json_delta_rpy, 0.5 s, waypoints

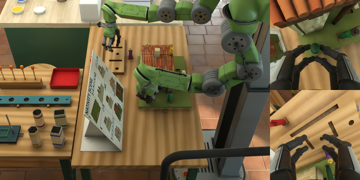R 594 -326 91, 0 -1 -100, -50 -86 1, 42, tips 18 -29 147, 18 29 147, -18 29 147, -18 -28 146. L 399 60 77, -11 -33 -94, -94 34 -1, 20, tips 19 18 146, 18 -18 146, -18 -6 142, -18 6 142. Base. Camera 476 1294 1383, -1 -70 -71, -100 0 1

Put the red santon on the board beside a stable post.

{"right": {"position": {"x": 0.1, "y": -0.1, "z": -0.1}, "thumb": {"thumb_x": -0.1, "thumb_y": 0.6, "thumb_z": 0.0}, "index": {"index_x": 0.0, "index_y": 0.1, "index_z": 0.0}, "middle": {"middle_x": 0.0, "middle_y": -0.5, "middle_z": 0.1}, "ring": {"ring_x": 0.0, "ring_y": -0.3, "ring_z": 0.1}}, "left": {"position": {"x": -0.3, "y": -0.3, "z": -12.5}, "rotation": {"roll": -0.1, "pitch": -0.1, "yaw": 0.0}, "grip": 0.04, "thumb": {"thumb_x": 0.0, "thumb_y": -14.8, "thumb_z": -5.9}, "index": {"index_x": 0.0, "index_y": 20.8, "index_z": -8.0}, "middle": {"middle_x": 0.0, "middle_y": 8.1, "middle_z": -3.7}, "ring": {"ring_x": 0.0, "ring_y": -7.7, "ring_z": -3.8}}, "base": {"forward": 0.0, "left": -0.1, "turn_left": 0.0}}
